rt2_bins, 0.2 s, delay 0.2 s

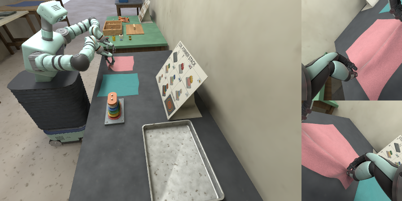R 530 -60 850, 0 0 -100, 100 1 0, 0, tips 13 39 102, 18 49 104, 3 48 104. L 527 136 850, 0 0 -100, -100 -1 0, 4, tips 11 -35 104, 19 -49 106, 4 -54 105. Base. Camera 692 -1129 1403, 11 73 -67, 99 -15 0

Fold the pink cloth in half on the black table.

0 128 128 128 128 128 128 255 128 128 128 128 128 128 128 128 128 128 128 128 128 128 128 73 128 128 128 127 126 127 128 128 128 128 128 128
